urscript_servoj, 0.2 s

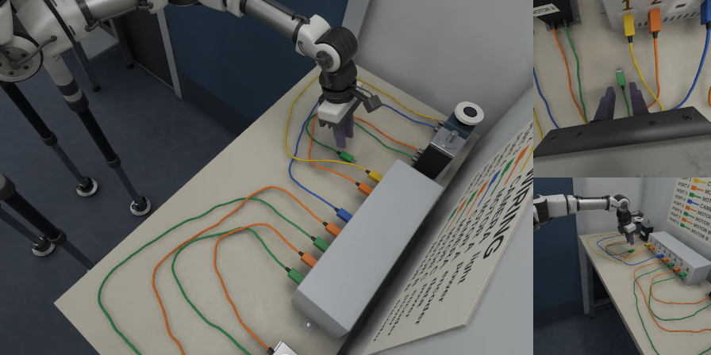R joints -59 95 93 76 -95 -68 -3, 884 203 75, 34 -8 -94, -23 -97 0, 26. Torso joints 630. Camera 871 -346 751, -14 48 -86, 93 37 5
servoj([-1.0317, 1.6609, 1.6234, 1.3235, -1.6517, -1.1902, -0.0549])
rq_move(195)
set_torso([0.630])

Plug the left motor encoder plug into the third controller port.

servoj([-1.0372, 1.6583, 1.6212, 1.3195, -1.6514, -1.1940, -0.0456])
